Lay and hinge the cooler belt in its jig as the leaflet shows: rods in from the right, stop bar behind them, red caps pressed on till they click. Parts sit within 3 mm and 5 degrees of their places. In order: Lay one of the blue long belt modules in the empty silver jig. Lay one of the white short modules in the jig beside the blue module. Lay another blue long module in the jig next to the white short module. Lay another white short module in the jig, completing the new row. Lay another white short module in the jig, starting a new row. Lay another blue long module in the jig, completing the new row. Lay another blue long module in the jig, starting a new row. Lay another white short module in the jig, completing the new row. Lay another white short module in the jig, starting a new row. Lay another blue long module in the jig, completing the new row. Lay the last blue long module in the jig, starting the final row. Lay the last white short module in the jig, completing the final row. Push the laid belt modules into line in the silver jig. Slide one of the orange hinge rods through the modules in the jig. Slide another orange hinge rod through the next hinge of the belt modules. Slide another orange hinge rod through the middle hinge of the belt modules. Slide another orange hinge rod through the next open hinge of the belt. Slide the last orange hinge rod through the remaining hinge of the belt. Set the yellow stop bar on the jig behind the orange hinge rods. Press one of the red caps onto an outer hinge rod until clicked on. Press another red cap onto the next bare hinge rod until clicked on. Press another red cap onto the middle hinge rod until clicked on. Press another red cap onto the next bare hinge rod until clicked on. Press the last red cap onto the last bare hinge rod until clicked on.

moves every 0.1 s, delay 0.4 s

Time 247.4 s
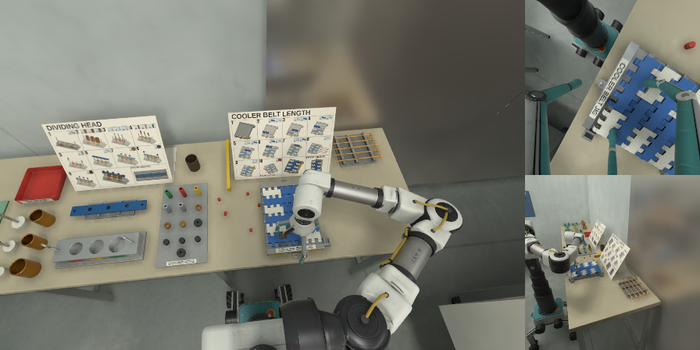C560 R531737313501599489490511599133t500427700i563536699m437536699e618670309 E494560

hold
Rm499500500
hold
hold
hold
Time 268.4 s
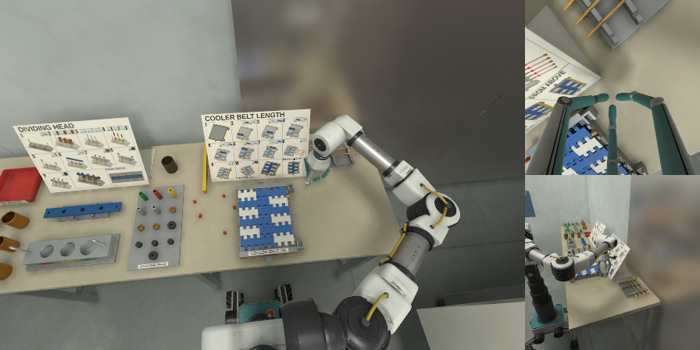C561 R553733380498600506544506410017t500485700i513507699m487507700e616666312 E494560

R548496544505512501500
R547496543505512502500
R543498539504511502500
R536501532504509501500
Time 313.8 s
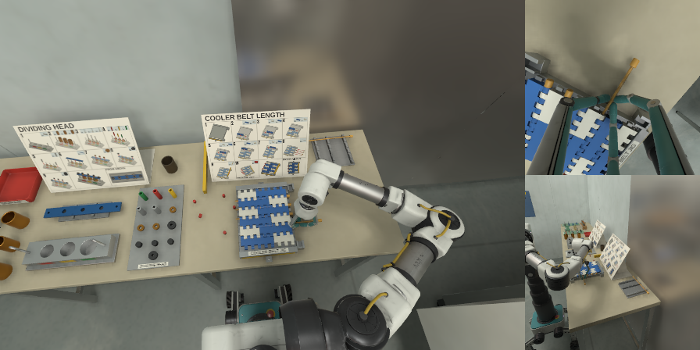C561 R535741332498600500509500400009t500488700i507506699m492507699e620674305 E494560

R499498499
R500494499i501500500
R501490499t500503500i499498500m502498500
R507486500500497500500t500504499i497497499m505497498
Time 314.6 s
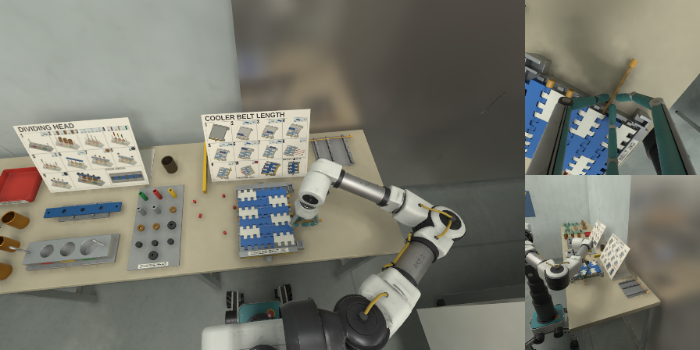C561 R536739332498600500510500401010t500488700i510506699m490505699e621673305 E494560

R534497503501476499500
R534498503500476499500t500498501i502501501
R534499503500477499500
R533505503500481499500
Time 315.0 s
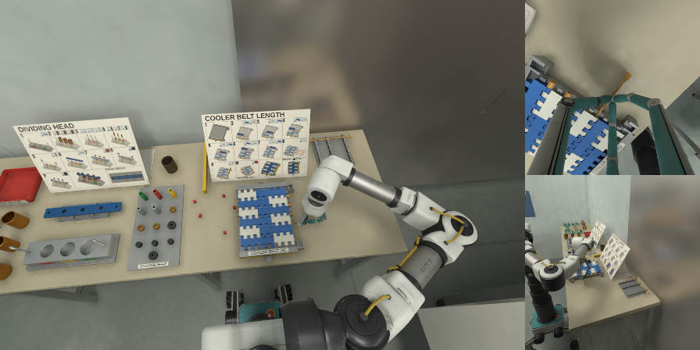C561 R545736333499600500528501404003t500492698i507504698m494504698e626670298 E494560

R532510502500486500500
R522514501500492500500
R511514500
R496510499
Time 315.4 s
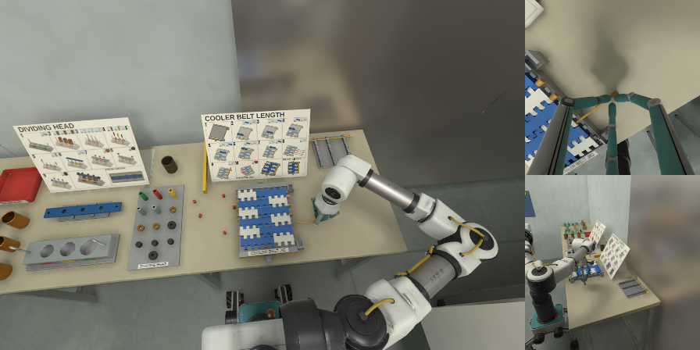C561 R556736335500600500552500415007t500490699i509505699m491505699e632667289 E494560

R485505498
R473501497
R464499496
R458498495e483509529
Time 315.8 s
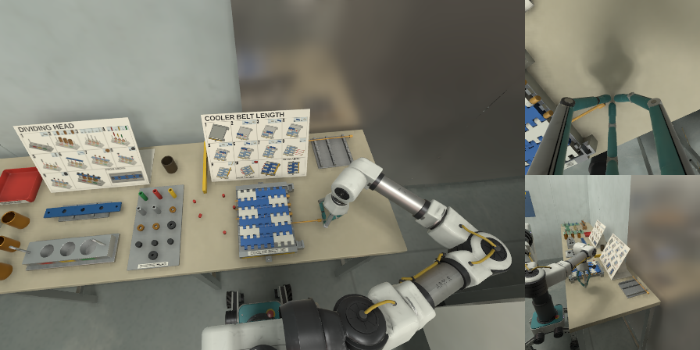C560 R561741336499600500558500418008t500490699i509505699m491505699e634667285 E494560

R456498495e479509532
R456498494e477509532
R457499495
R462499495
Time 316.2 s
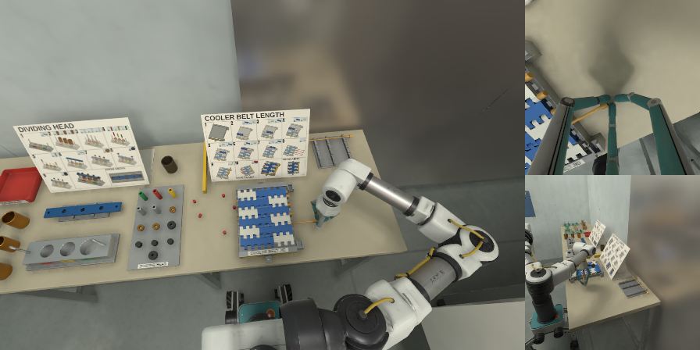C560 R551742335499600500558500418007t500490699i509505699m491505699e629670293 E494560

R469499496
R478498497
R486499497
R492499498
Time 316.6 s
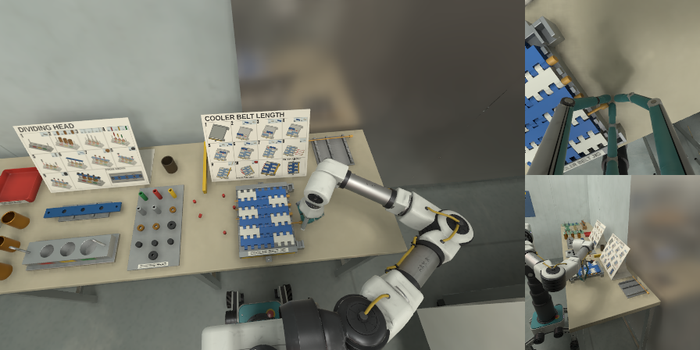C561 R538742333500600500558500418007t500490699i509505699m491505699e621674304 E494560

hold
hold
Rt500499500
hold
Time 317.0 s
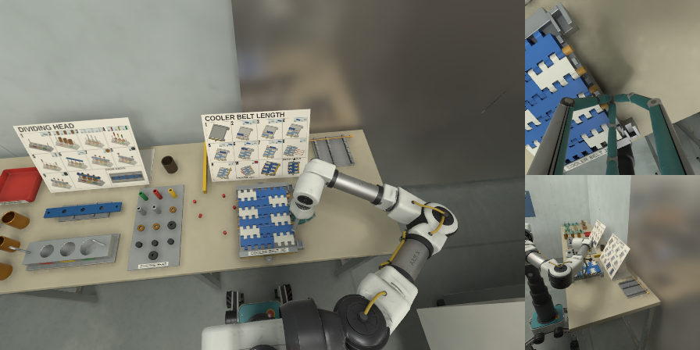C561 R532742333500600500558500418007t500490699i509505699m491505699e617675308 E494560

hold
R500496499
R503493500
R509487504501500500500
R515482509502501500500t500496500i503502500m497501500
R521481521503503500500t500495500i504502500m496503500
R524483533504505500500
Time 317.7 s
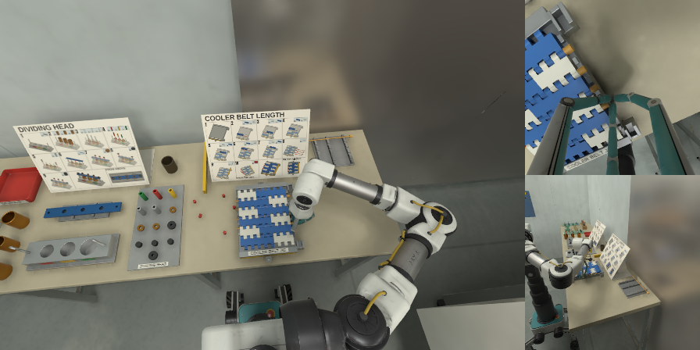C561 R532741333499600500558500418008t500490699i509505699m491505699e617675308 E494560

R527488546506507501500t500499500
R529492554507508501500
R530495558508508502500
R530496560509508502500
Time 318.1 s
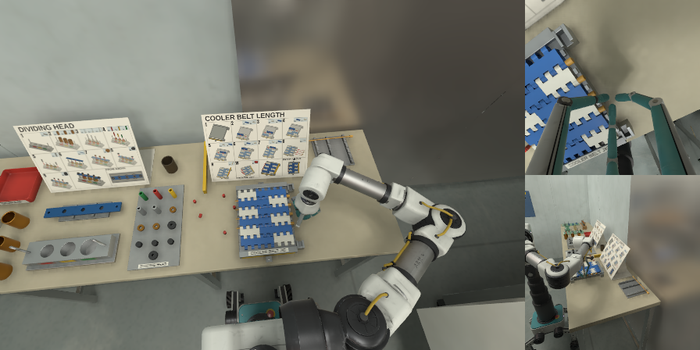C560 R539736339499600503555503417016t500485699i512507699m487507699e621672305 E494560

R530497560509508502500
R530497560509509502500e504495496
R530497560509509502500
R530497561509509502500
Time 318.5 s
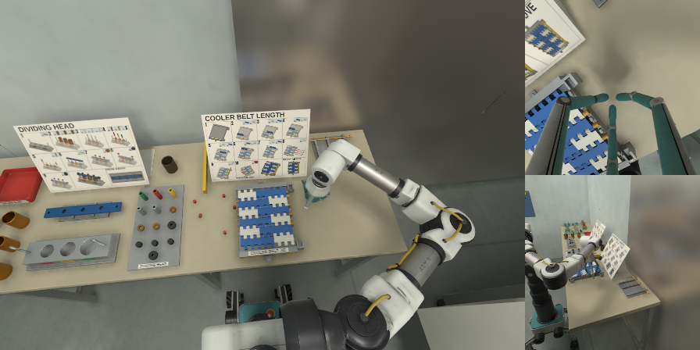C561 R548734358498599511548510413017t500485699i513507699m487508699e623670302 E494560

R530497560509509502500
R530497560509509503500
R530497560510508503500
R530497560509508503500
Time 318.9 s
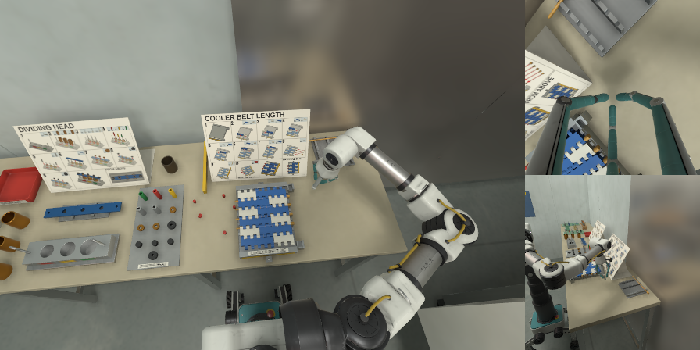C561 R558733379497598520538520410017t500485699i513507699m487508699e623669302 E494560

R530497560509508503500
R530497560509509504500
R529497560509508504500
R529497559509508504500
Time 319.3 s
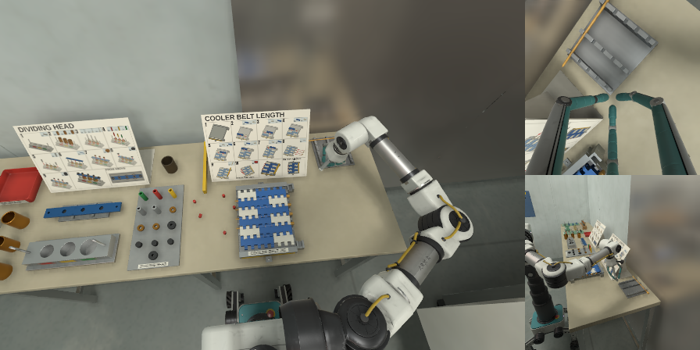C561 R569733400496596529529529409017t500485699i513507699m487508699e621670305 E494560

R525500553508507503500
R521502544507506503500
R514504530506505502500
R509504518
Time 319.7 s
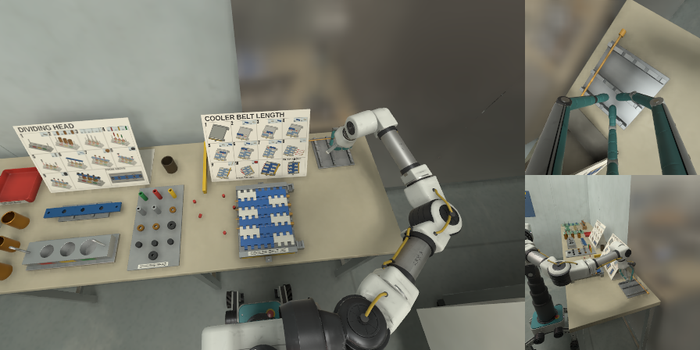C561 R579732421494592538518538409017t500485699i513507699m487508699e615671311 E494560

hold
hold
hold
hold
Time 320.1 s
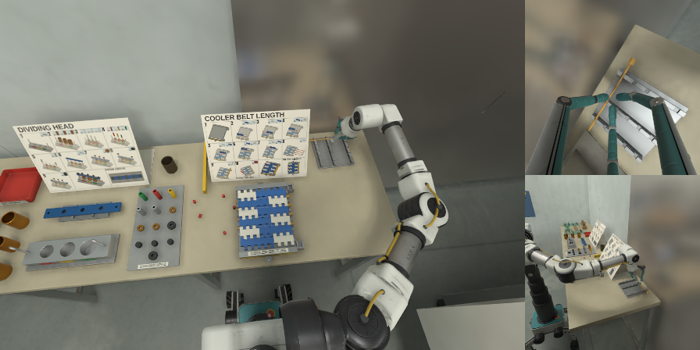C561 R585733434494590544512544411017t500485699i513507699m487508699e610672315 E494560

R499505499
R498511500
R498519502
R497522505
R497520505
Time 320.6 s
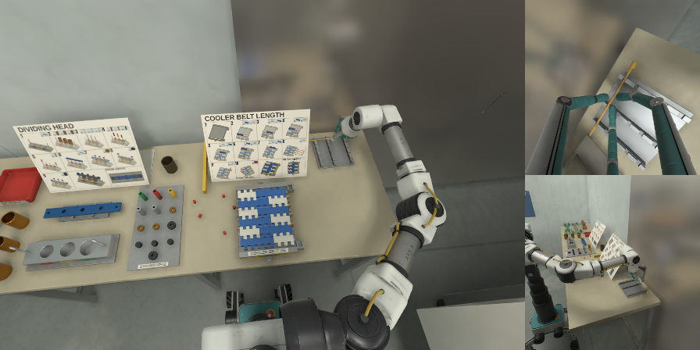C561 R585734435494589545511545411017t500485699i513507699m487508699e610673315 E494560

R497515505
R499508503
hold
R499500499
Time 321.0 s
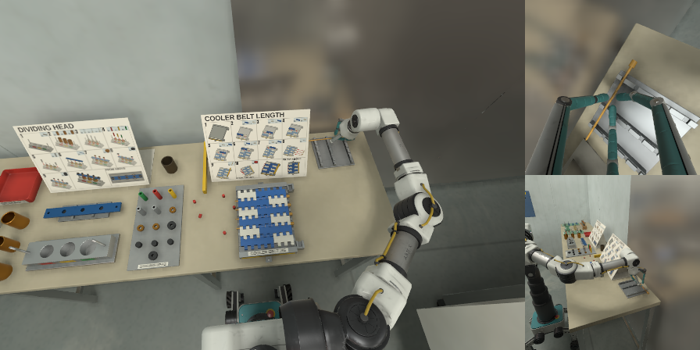C561 R585740436494589544511545411017t500485699i513507699m487508699e608675316 E494560

hold
Rt500502500i498499500m501499500
Rt500504500i496498500m503498500
Rt500504500
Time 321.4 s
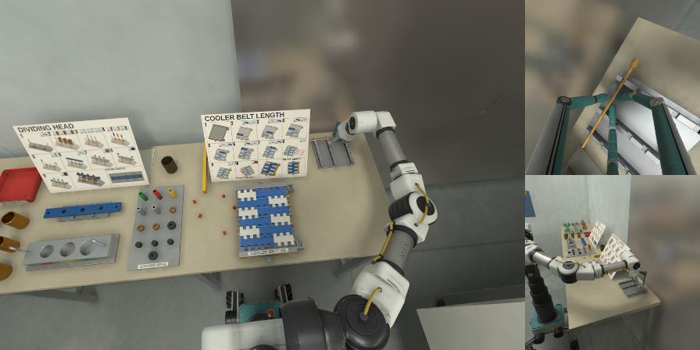C561 R585744437494589544511545411016t500485699i513507699m488507699e607676317 E494560

Rt500504500i496498500m503498500
Rt500501500i496497500m503498500
Rt500499500i496497500m504498500
Ri495497500m504498500
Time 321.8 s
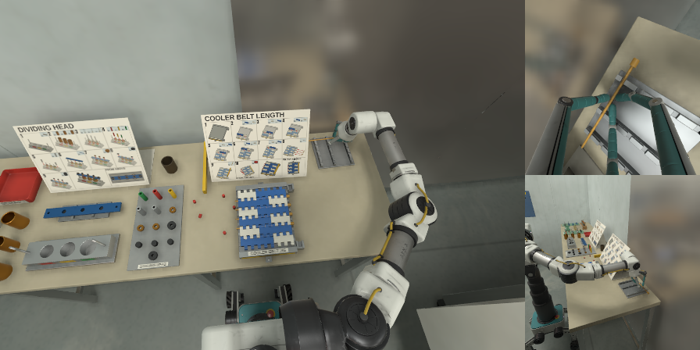C561 R585744437494589544511545411010t500488699i509506699m490506699e607676317 E494560

Ri495497500m504498500
Rm504497500
Rt500503499i496497498m503498499
Rt500507498i492495496m507496497
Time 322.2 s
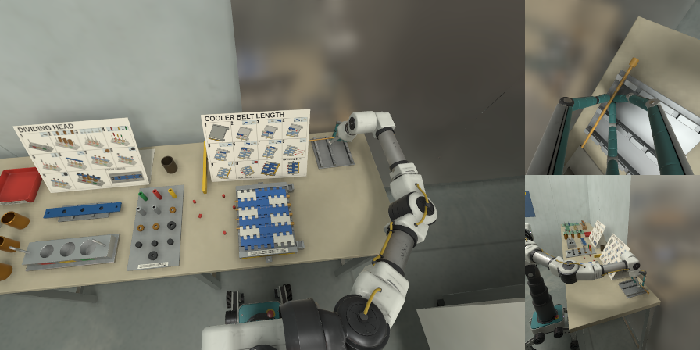C561 R585744437494589544511545411006t500487700i506504700m493504699e607676317 E494560

hold
Ri492495496m507496497
hold
hold
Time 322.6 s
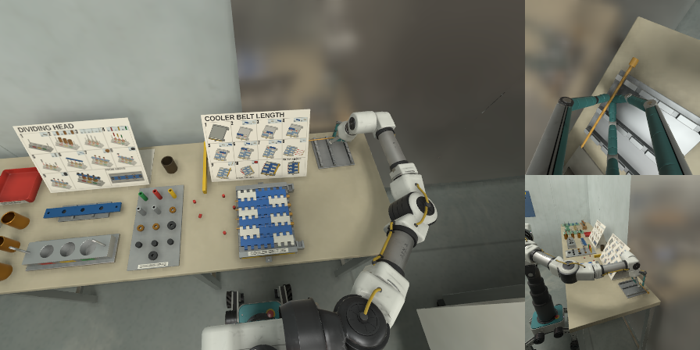C561 R585744437494589545511545411003t500488699i504503700m495503700e607676317 E494560

R499496499
R499493499
R499490499
R499487498
R499488498
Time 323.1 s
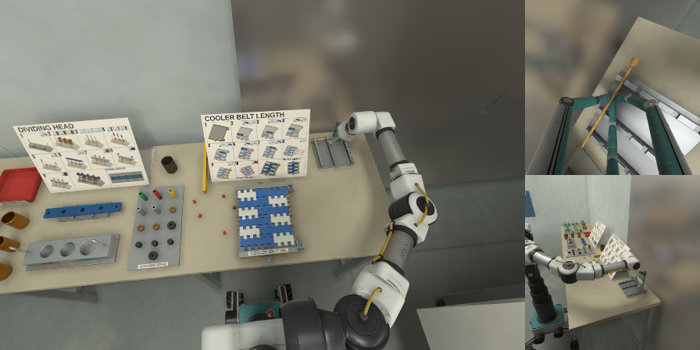C561 R585744437494589545511545411002t500489699i504502700m495503700e607676317 E494560

R499490498
R499493499
R499495499
hold
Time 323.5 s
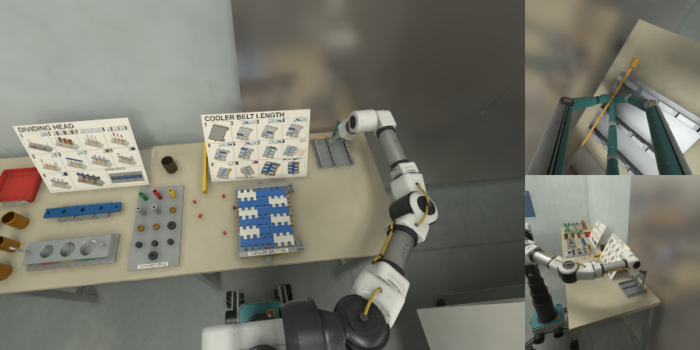C561 R585741437494589545511545411002t500489699i504502700m495503700e607675317 E494560

hold
hold
R499496497
R499493494
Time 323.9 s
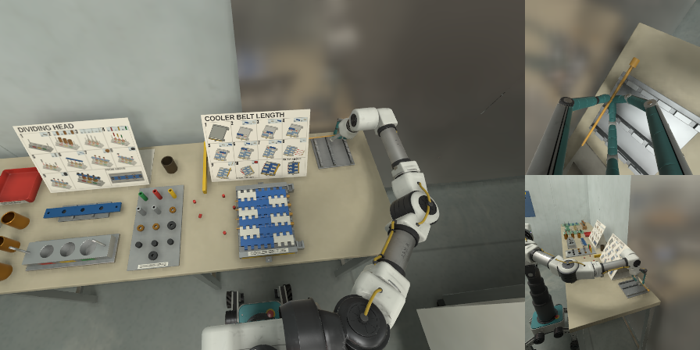C561 R585739437494589545511545411002t500489699i504502700m495503700e607675317 E494560

R501490486
R503488477
R505489464
R506490454498500500500
R506493445496500500500
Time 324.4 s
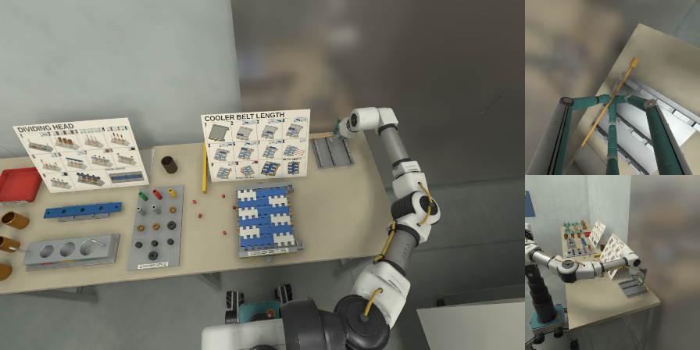C561 R585738436494589545511545411002t500489699i504502700m495503700e609674316 E494560

R505495440493500500500
R503497437490500500500
R501497435488501500500
R501498434487501500500
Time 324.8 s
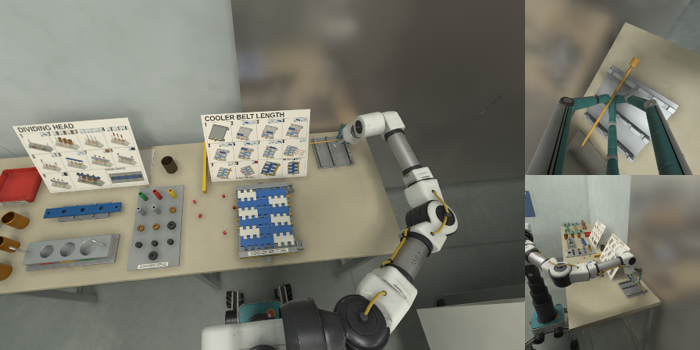C561 R587735423495590544511544411002t500489699i504502700m495503700e619673306 E494560

R501498434487501500500
R500498434487500500500e518487472
R498499435488500500500
R494499435489500500500
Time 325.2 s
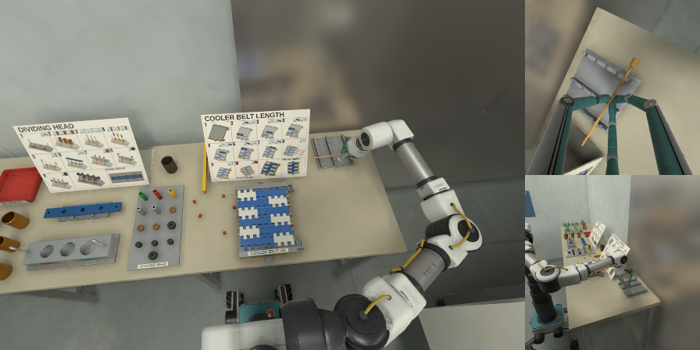C561 R588735402495594534511534407002t500489699i504502700m495503700e627670295 E494560

R489500435490500500500
R484500436490500500500
R481501436491501500500
R479502437492501500500
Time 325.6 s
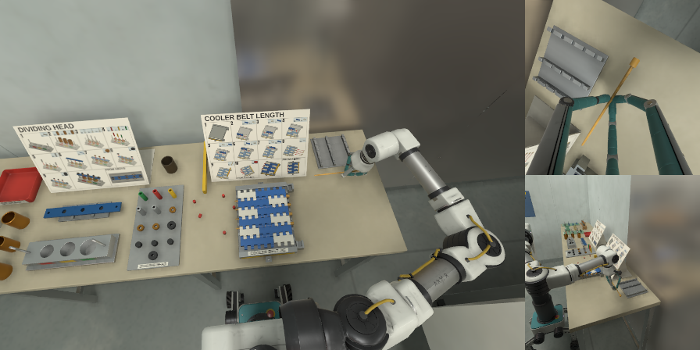C561 R588735380496598521510522403002t500489699i504502700m495503700e633666285 E494560

R479502437492501500500
R479502437492500500500
R479502438492500500500
R478503442493500500500
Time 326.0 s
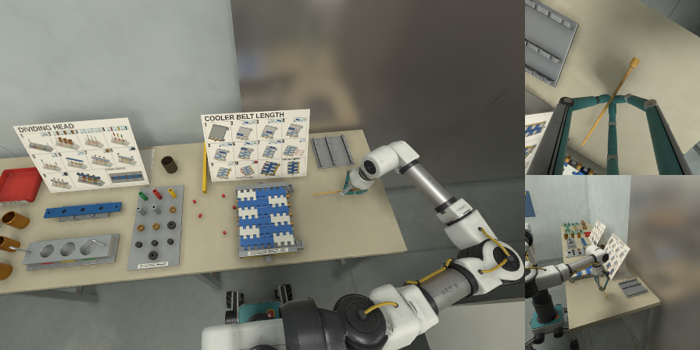C561 R582736358496599512509512401002t500489699i504502700m495503700e637663277 E494560

R476505449494500500500
R475508460
R475509472497500500500
R479509482
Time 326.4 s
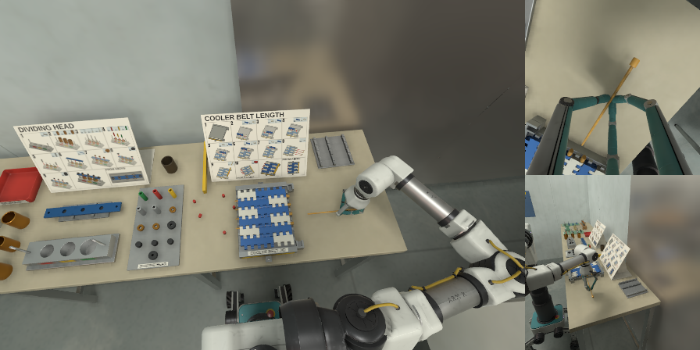C560 R576737338496600504509505401002t500489699i504502700m495503700e639661270 E494560

R484507490
R491504495
R495501497
hold
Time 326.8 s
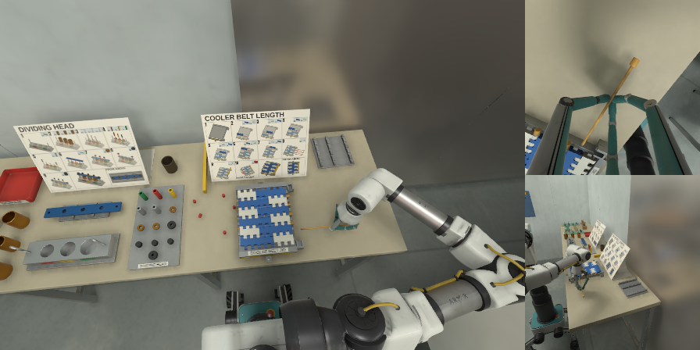C560 R568740326497600501509501400002t500489699i504502700m495503700e639661271 E494560

hold
hold
R497498499
R495498499
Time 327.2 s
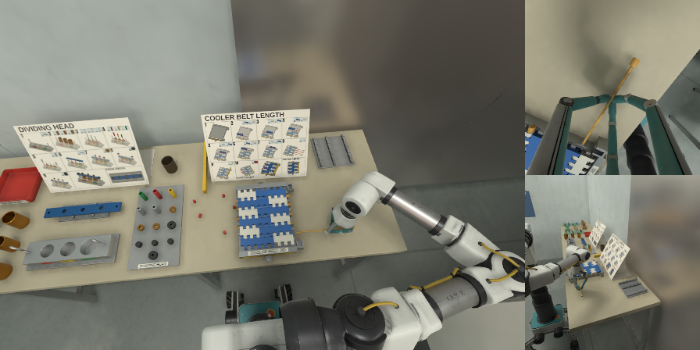C560 R566741325496600500509501400002t500489699i504502700m495503700e639662272 E494560

R492497498
R490497498
R489497498
R489498498
R491498498
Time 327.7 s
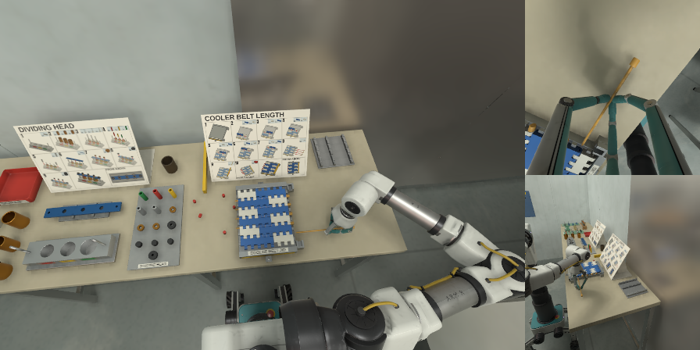C560 R565741325496600500509501400002t500489699i504502700m495503700e639663273 E494560

R492499498
hold
hold
hold
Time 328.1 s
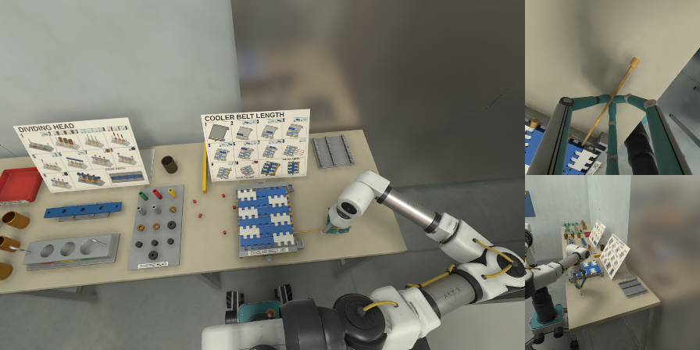C560 R562741325496600500509500400002t500489699i504502700m495503700e638664275 E494560

hold
R496499499
R492499499500500501500
R486500498
R481501498
R475501497500500501500e492506517
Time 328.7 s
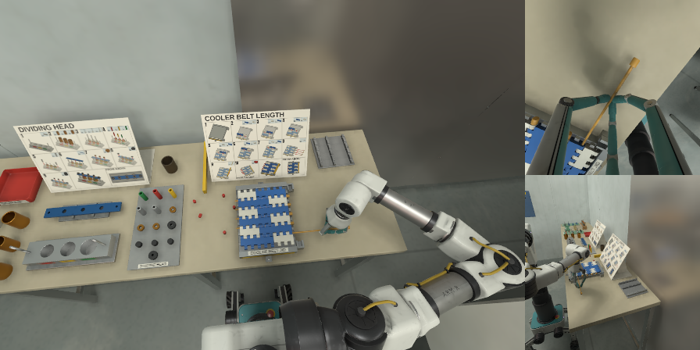C560 R561741325496600500509501400002t500489699i504502700m495503700e637665276 E494560

R470500496
R466499495
R464499495
R463499496
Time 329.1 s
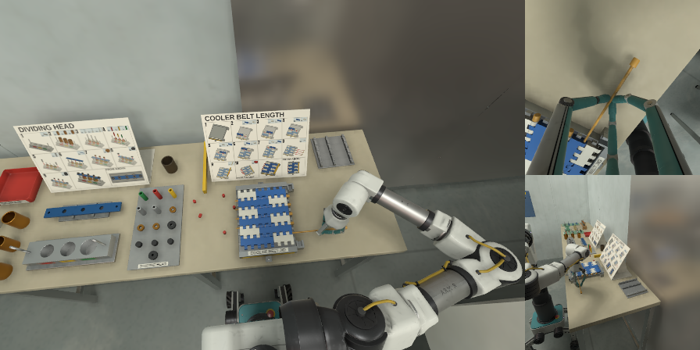C560 R556741324495600500509501400002t500489699i504502700m495503700e635667281 E494560

R464499496
R469499496
R477499496
R486498497
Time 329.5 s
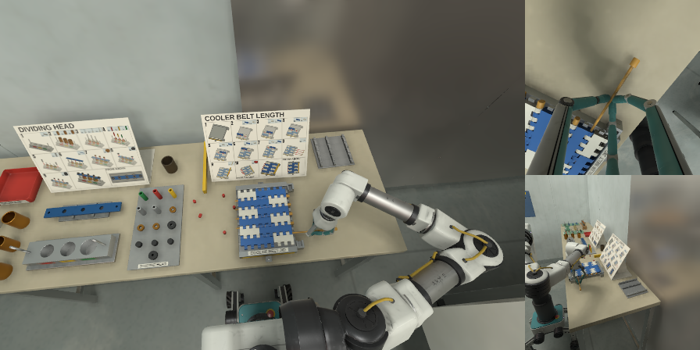C560 R546742323495600500509500400002t500489699i504502700m495503700e630671291 E494560

hold
hold
hold
R499499499
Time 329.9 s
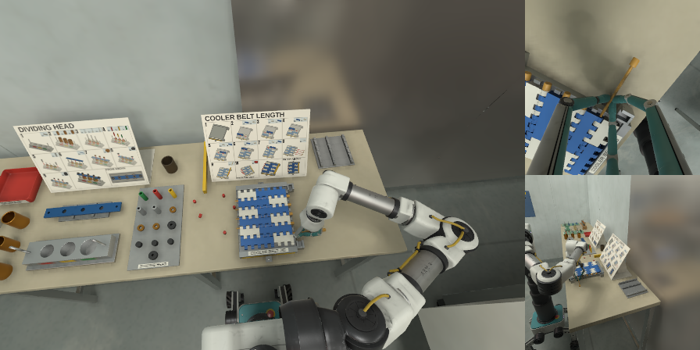C561 R537742322495600500509500400002t500489699i504502700m495503700e625675299 E494560

Rt500504499i496498498m504498498
Rt500500499i503502499m498501499
Rt500498500i507504500m494504500
Rt500497500i507504500m494503500
Ri506503501m495503501
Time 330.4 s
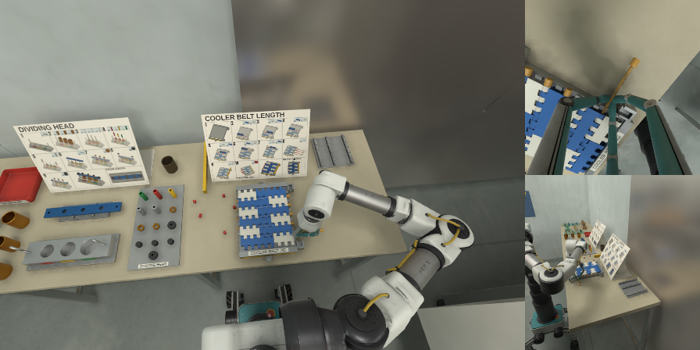C560 R536741322495600500509500400002t500489699i504503700m495503700e624675299 E494560

R499498499i502501500m498501500
R500495499
R502490500500499500500t500502500i497498500m503498500
R507486500500496500500t500502499i497498499m503498499
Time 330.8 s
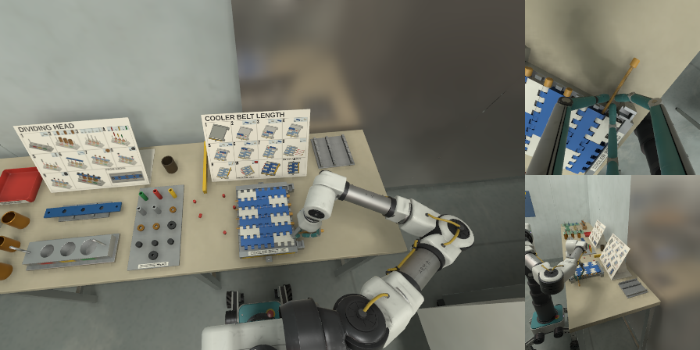C560 R536741322495600500509500400014t500486699i511507700m489507699e624675299 E494560

R513484501500493499500t500506498i492495497m508495497
R521488502500487499500t500499500i500499500m500499500
R527492503501482498500t500502500i496498499m504498499
R531496504501478498500t500498502i503502502m497502502
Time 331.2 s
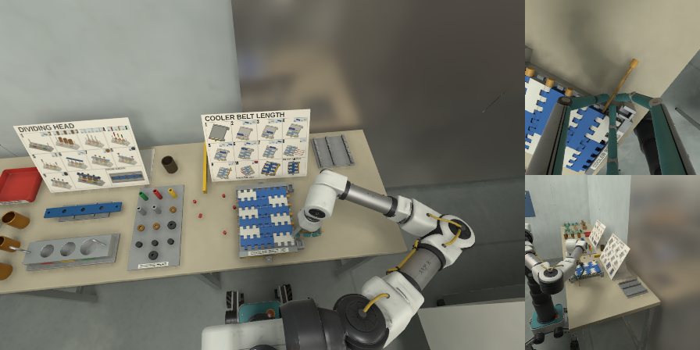C561 R537739322495600500510501401011t500487699i510506699m490506699e625674298 E494560

R533497504501476497500t500501500i499500500m501500500
R534498504501476497500t500504498i494497498m506497498
R534499504501477498500t500501500i502501500m499501500
R533504503500481498500m497502501
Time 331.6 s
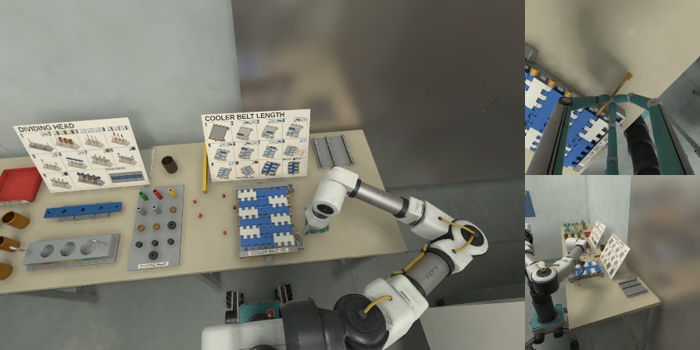C560 R545736324496600500528501404004t500489699i506504698m494504698e630670292 E494560

R531509503500486499500
R521514501500492499500i501501501
R510514501
R496510499
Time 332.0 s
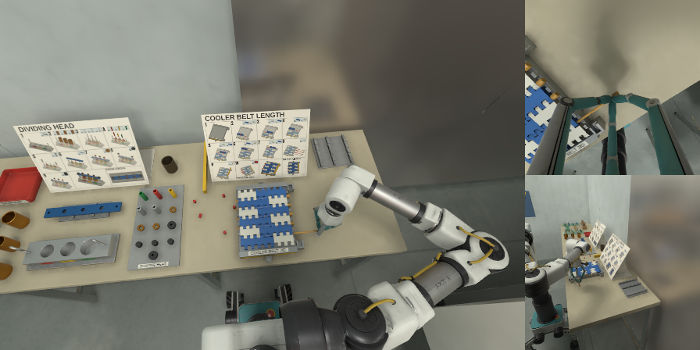C560 R557736325499600500552501415006t500490699i508504699m493504699e635666283 E494560

R485505498
R472500497
R464499496e485511529
R458498495e481511535
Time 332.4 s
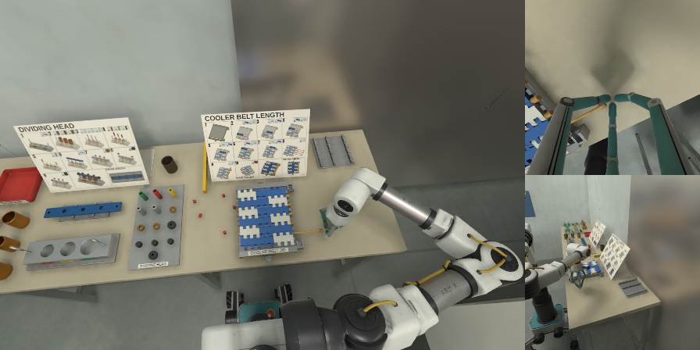C560 R562741326499600500558500418008t500489699i509505700m491505699e636665279 E494560

R456498495
R456498494
R457499494
R462499495
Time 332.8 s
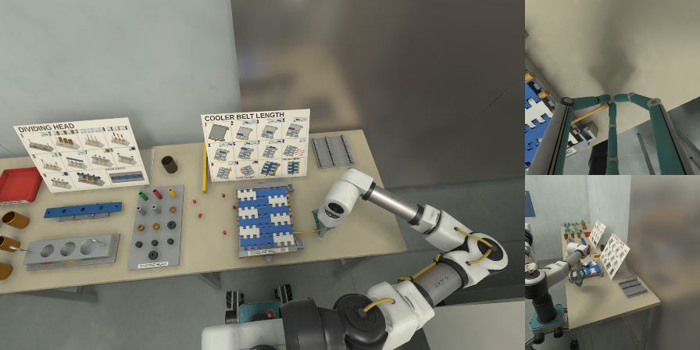C560 R552742325499600500558500418008t500489699i509505700m491505699e632669288 E494560

R469499496
R478498497
R486499498
R492499498
